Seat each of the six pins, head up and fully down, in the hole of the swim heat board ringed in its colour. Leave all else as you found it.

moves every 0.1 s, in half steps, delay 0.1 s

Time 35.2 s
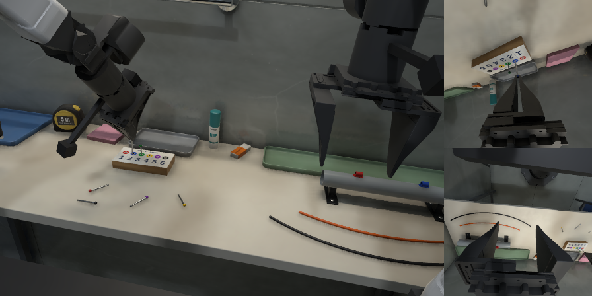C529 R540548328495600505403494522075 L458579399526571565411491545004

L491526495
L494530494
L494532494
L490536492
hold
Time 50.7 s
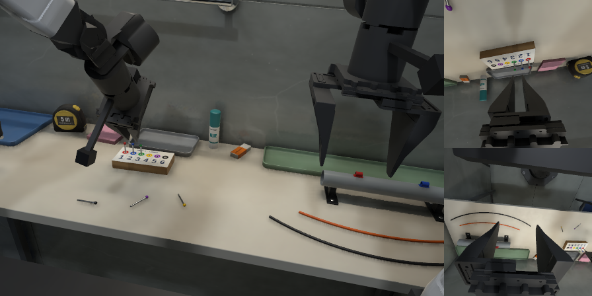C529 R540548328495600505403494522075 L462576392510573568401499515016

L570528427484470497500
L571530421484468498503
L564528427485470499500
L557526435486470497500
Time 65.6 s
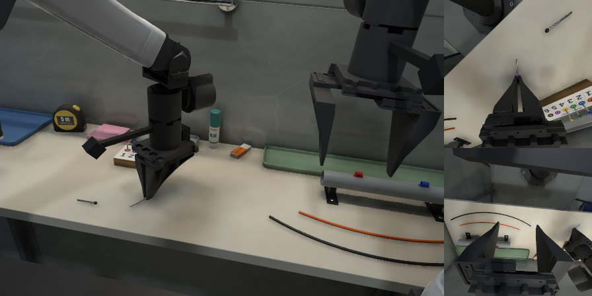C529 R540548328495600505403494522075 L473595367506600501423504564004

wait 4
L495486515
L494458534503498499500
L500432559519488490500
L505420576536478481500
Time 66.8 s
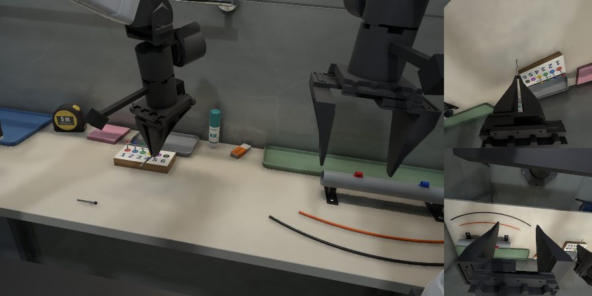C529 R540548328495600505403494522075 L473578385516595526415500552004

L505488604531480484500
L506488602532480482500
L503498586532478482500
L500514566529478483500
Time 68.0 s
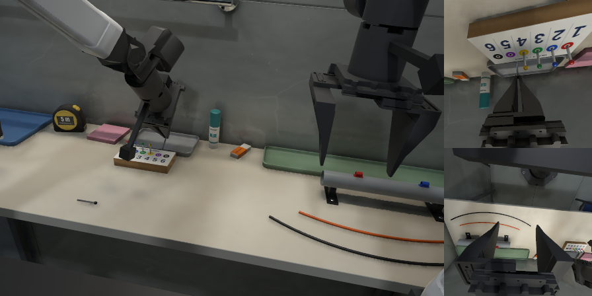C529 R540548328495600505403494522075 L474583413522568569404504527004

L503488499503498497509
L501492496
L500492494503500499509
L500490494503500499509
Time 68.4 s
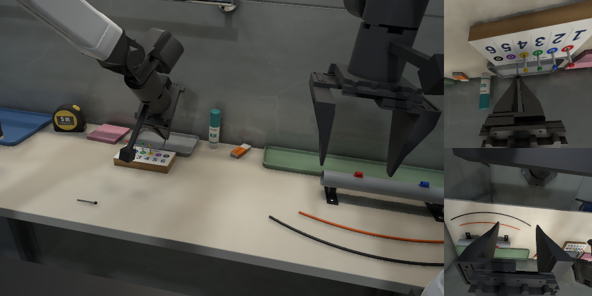C529 R540548328495600505403494522075 L474584413522569569404504527005

L501484492
L500482487
L500478483
L497476478503500497509
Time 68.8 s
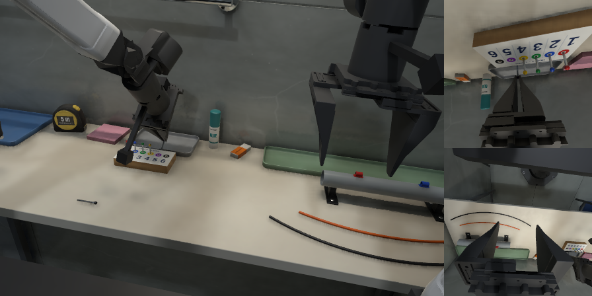C529 R540548328495600505403494522075 L473584411522569569404504527005

L496476475
L497478478
L500482483
L500484489505500498500
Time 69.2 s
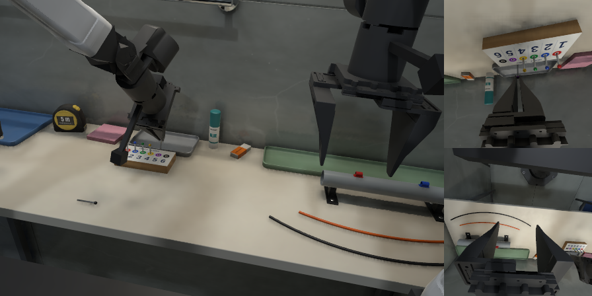C529 R540548328495600505403494522075 L473582406523568569404504527005

hold
hold
hold
L504470508501510496490
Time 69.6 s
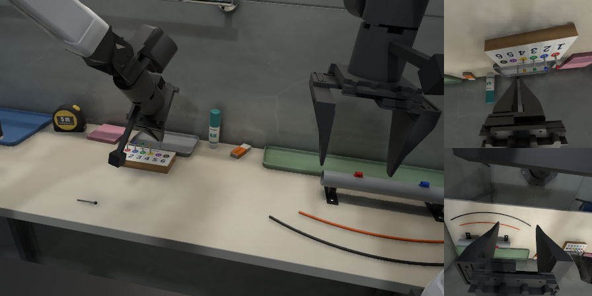C529 R540548328495600505403494522075 L472582405523568570404504527005

L502456513499520497500
L499458502496526499500
L496466488496524499500
L497472473499522496500
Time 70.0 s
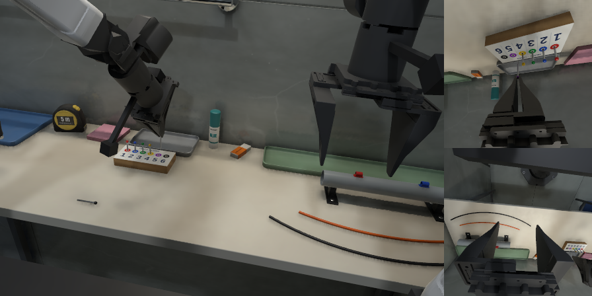C529 R540548328495600505403494522075 L472578405532570564408506540004

L499480466499520496500
L500492470501516498500
L497502484501508498500
L495512490500502500500
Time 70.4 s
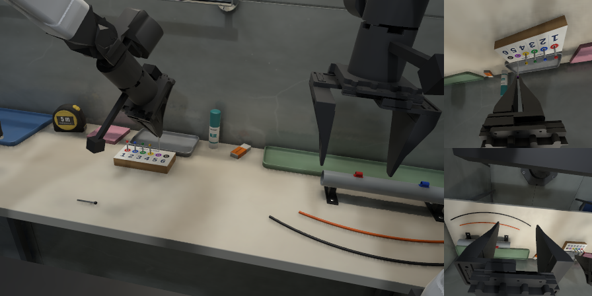C529 R540548328495600505403494522075 L472576400540570559414508550004

L499518491497502501500
L499510497
hold
hold
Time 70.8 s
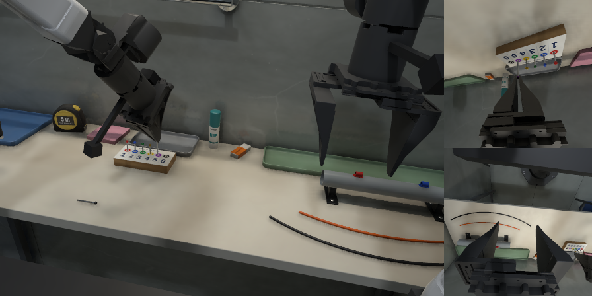C529 R540548328495600505403494522075 L472578399540571558414508550004

L499510497
hold
L501504503501502503500
L504500506503504503500
L501508504501504503500
L498516499499502502500
L501518496
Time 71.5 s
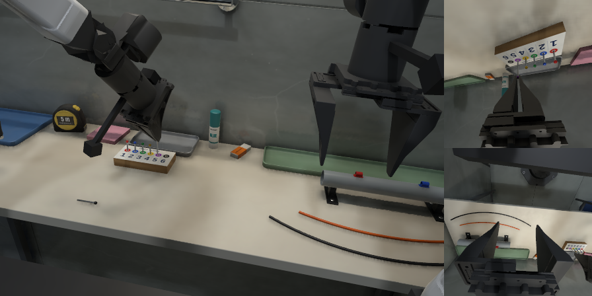C529 R540548328495600505403494522075 L471579399540571558414506551004

L498516499
L496520499
L498524495
L498524495
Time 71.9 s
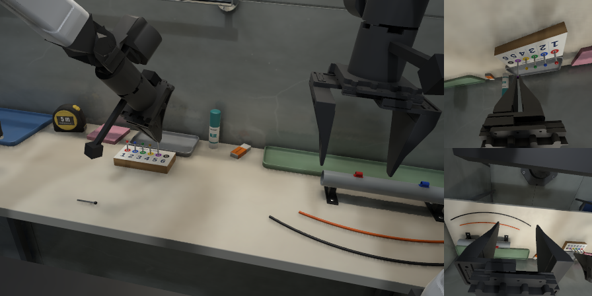C529 R540548328495600505403494522075 L472579399541570559414507551004

L498526495497500503500
hold
hold
hold
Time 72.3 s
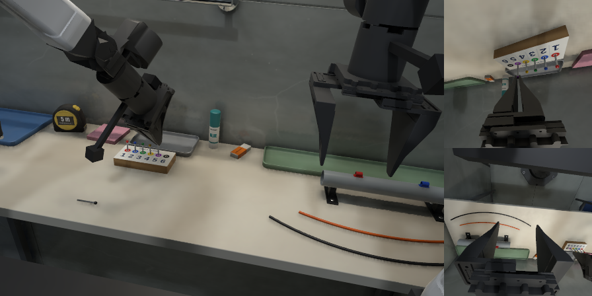C529 R540548328495600505403494522075 L472581399540570558414506551004

L497514497
hold
hold
L499518497497500501508
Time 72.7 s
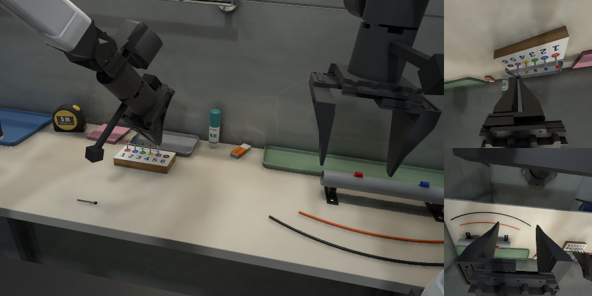C529 R540548328495600505403494522075 L472581399540570558414506551004

L499522497
L499524497499500502508
L496522499500500500510
L496516501500500500508
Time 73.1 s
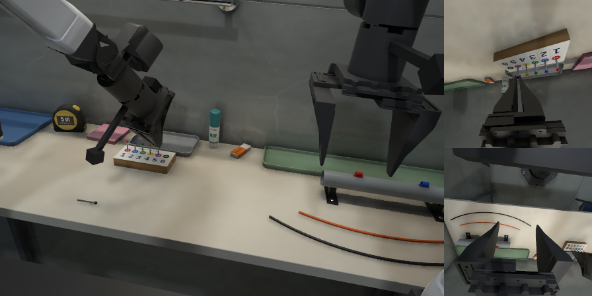C529 R540548328495600505403494522075 L472583399540571558414506551005

L501510498
L501508498
hold
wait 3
L498484495497522514500
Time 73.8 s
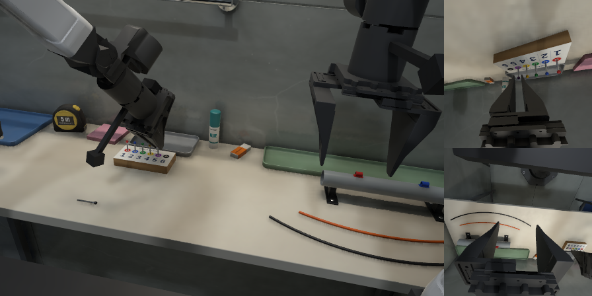C529 R540548328495600505403494522075 L472583399541570559414507551013

L495462485495542526503
L491460465493554531500
L480472444492556533500
L462490427490556533500
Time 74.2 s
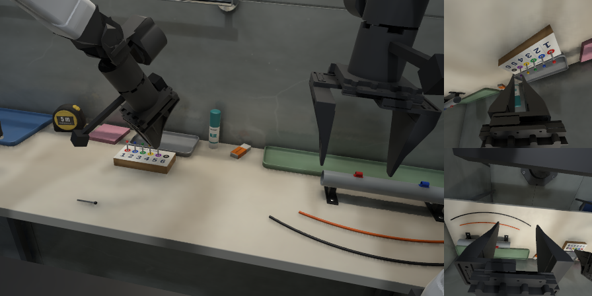C529 R540548328495600505403494522075 L470580394541581543432496573016

L455502412490556533504
L448512407490556535500
L444520406489556536500
L446528413487556538500
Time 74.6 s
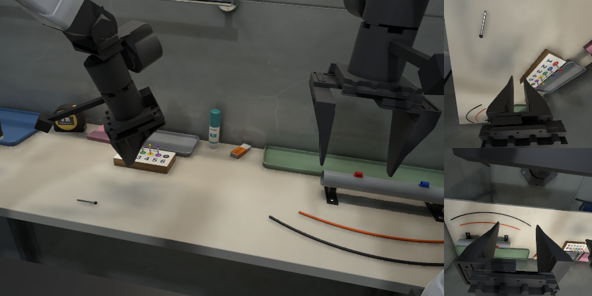C529 R540548329495600505403494522075 L461583377532592522465490593020

L450534420487554538500
L465526443490552535500
L476522460491548531500
L484520473492538523500
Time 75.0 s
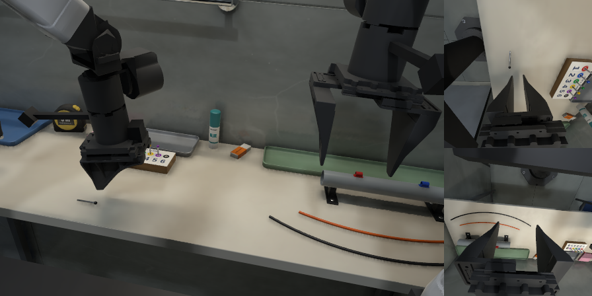C529 R540548328495600505403494522075 L453588364514599506503494600020

L490518481494526517500
L494510492499514510500
L499506497
hold
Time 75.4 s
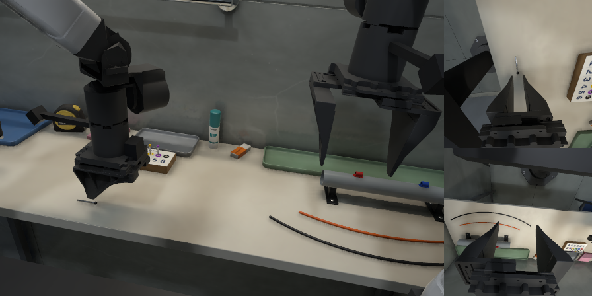C529 R540548328495600505403494522075 L451590360506600501518498598020

L500504500499502502500
L500506500
L497520497499504502500
L493532495499506504500
L491536495
L493530495
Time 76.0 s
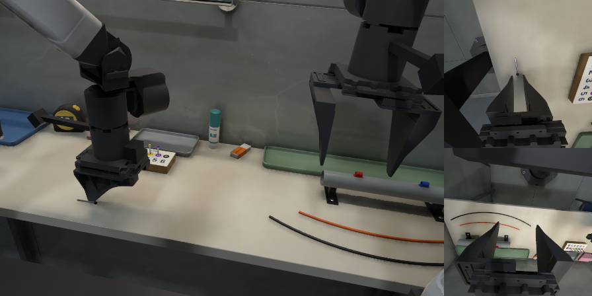C529 R540548328495600505403494522075 L451593360505600501519498598020

L495524496
L495520496497500501500
hold
L496516494
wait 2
L495512496497502501480
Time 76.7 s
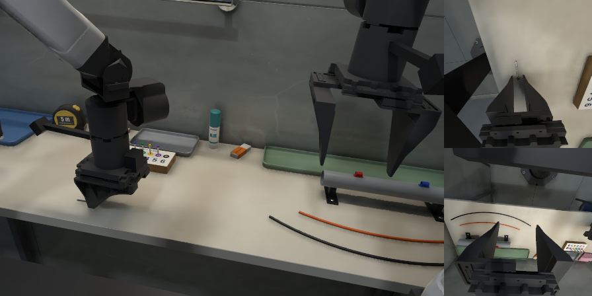C529 R540548328495600505403494522075 L450596360505600501520498598020

L494508498
L493506495497500501500
hold
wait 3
L503474514500500500500
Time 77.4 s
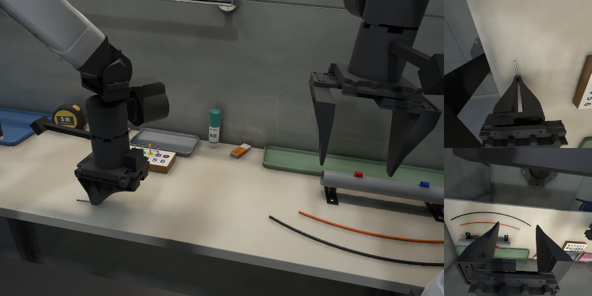C529 R540548328495600505403494522075 L450596361505600501520498598004

L513442534504496495500
L530418559512470479500
L540414572520442462500
L541426576519434460500
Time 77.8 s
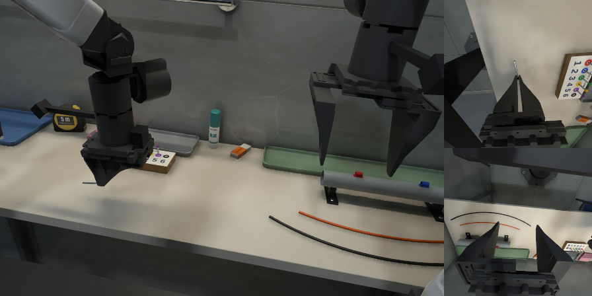C529 R540548329495600505403494522075 L453586368512599506507493600004

L539442580517440466500
L541460587517446470500
L547472595517444470500
L547488600515444469500
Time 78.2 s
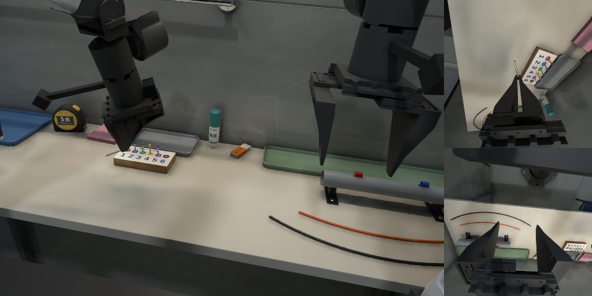C529 R540548329495600505403494522075 L460576383527593526465485592004

L543498598515446471500
L540502595515446471500
L540504591513444471500
L534516572512446472500
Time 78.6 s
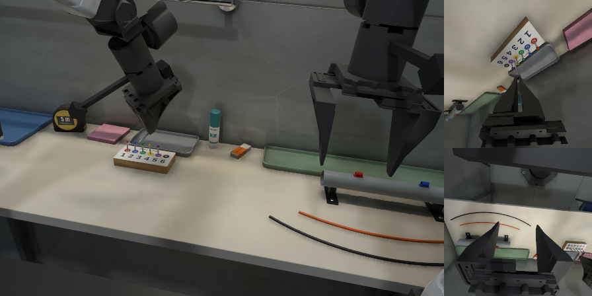C529 R540548328495600505403494522075 L469575401532583546431487571004

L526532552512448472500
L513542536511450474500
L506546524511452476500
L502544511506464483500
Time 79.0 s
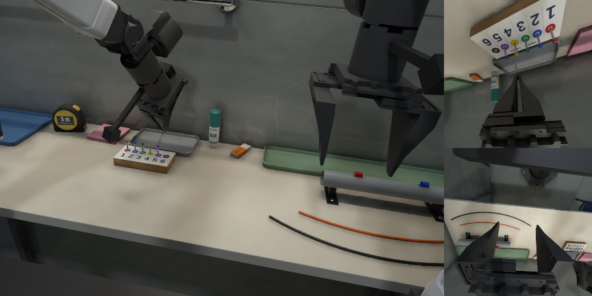C529 R540548329495600505403494522075 L474579411528572563409498542004

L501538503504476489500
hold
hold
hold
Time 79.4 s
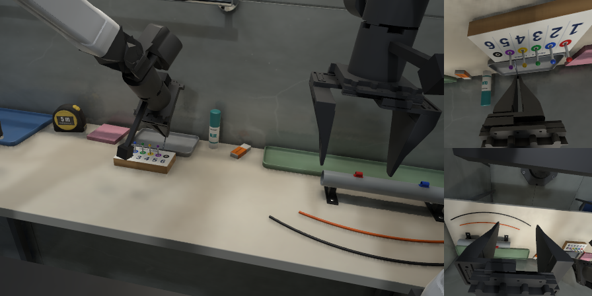C529 R540548329495600505403494522075 L474582413524568569404504529004

L498520495497498501509
L498524493
L499524491497500501509
L499520491499500502509
L501506490501500498500
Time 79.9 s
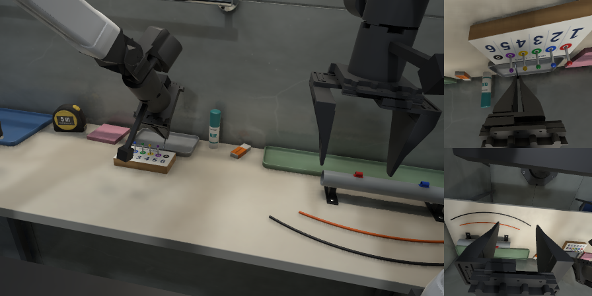C529 R540548329495600505403494522075 L474584412524568569404504529005

L501490485503500499500
L497480478503500499500
L497470473503500497509
L498466476
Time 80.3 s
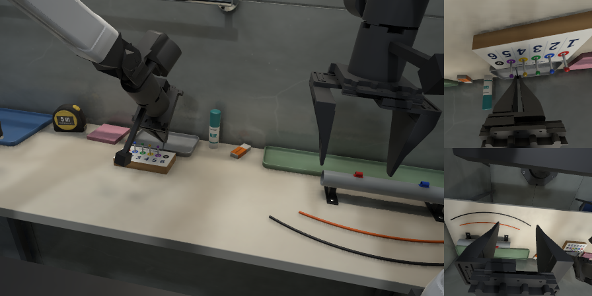C529 R540548329495600505403494522075 L473585409523568569404503529005

L500466481504498495500
L502474488
L501482492
L500488494
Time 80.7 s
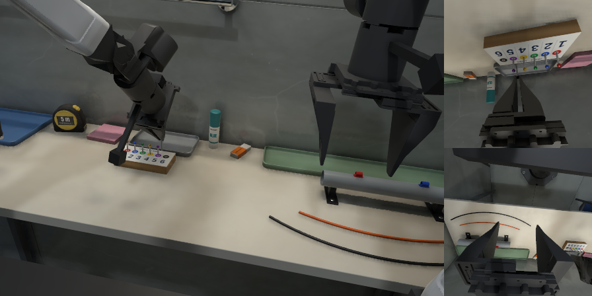C529 R540548329495600505403494522075 L473581406524568569404505529005

hold
hold
hold
L506470508504510501490
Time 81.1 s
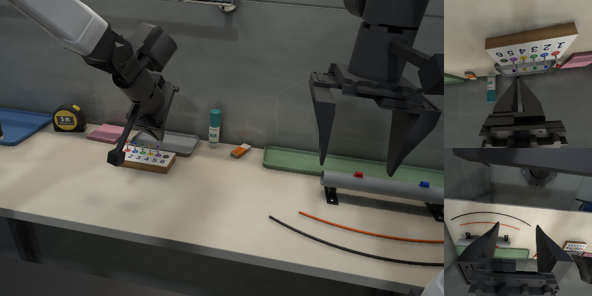C529 R540548329495600505403494522075 L472581405524568569404505529005

L508456513507520505500
L514458497506528506500
L513468477504528508500
L511476468504524506500
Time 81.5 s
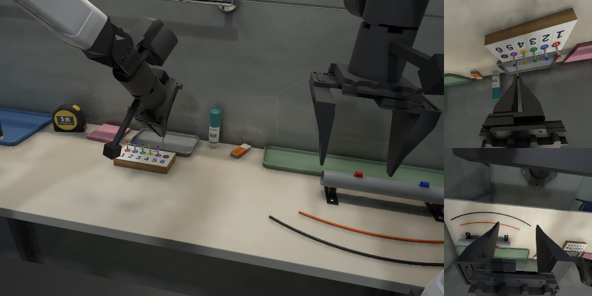C529 R540548328495600505403494522075 L474578405529568567408500540004

L514488460505520504500
L513508464503514503500
L508520473499510504500
L503516486499504502500
